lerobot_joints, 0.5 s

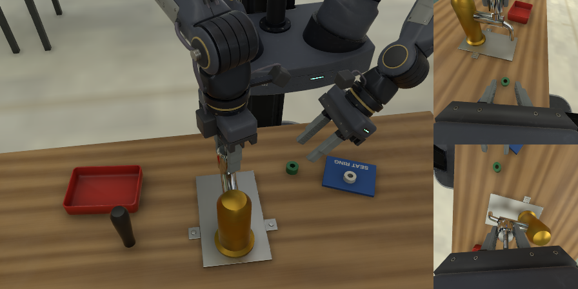R joints 20 35 36 84 -41 75 98, 519 -233 137, 0 0 -100, 96 28 0, 35. L joints -4 45 16 105 29 23 84, 460 -62 63, 8 -69 -72, -99 -11 0, 39. Torso joints 456. Camera 973 -305 658, -68 8 -73, 16 99 -4
{"right_j1.pos": 20.3, "right_j2.pos": 35.3, "right_j3.pos": 35.6, "right_j4.pos": 84.1, "right_j5.pos": -41.1, "right_j6.pos": 74.7, "right_j7.pos": 98.4, "right_grip.pos": 32, "left_j1.pos": -3.8, "left_j2.pos": 44.7, "left_j3.pos": 15.8, "left_j4.pos": 104.9, "left_j5.pos": 28.6, "left_j6.pos": 23.4, "left_j7.pos": 84.3, "left_grip.pos": 36, "t1.pos": 455.6}

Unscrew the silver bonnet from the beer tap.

{"right_j1.pos": 26.7, "right_j2.pos": 38.9, "right_j3.pos": 46.8, "right_j4.pos": 84.1, "right_j5.pos": -47.8, "right_j6.pos": 78.7, "right_j7.pos": 37.1, "right_grip.pos": 22, "left_j1.pos": -3.8, "left_j2.pos": 44.8, "left_j3.pos": 15.8, "left_j4.pos": 104.9, "left_j5.pos": 28.5, "left_j6.pos": 23.3, "left_j7.pos": 84.3, "left_grip.pos": 36, "t1.pos": 456.2}
